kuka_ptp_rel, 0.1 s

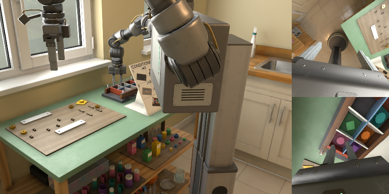R joints 64 87 -99 64 -57 13 -19, 273 -774 81, 0 -1 -100, -100 0 0, 31. L joints 150 -3 -135 104 -29 48 -160, 456 34 452, 0 0 -100, 0 -100 0, 110. Torso joints 872. Base. Camera 260 920 693, -9 -92 -38, -100 9 2

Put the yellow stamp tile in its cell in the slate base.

R: PTP_REL {A1 0.49, A2 0.49, A3 1.07, A4 3.65, A5 -1.04, A6 -1.90, A7 3.40}
L: PTP_REL {A1 -0.02, A2 -0.02, A3 -0.02, A4 -0.05, A5 0.00, A6 0.02, A7 -0.02}
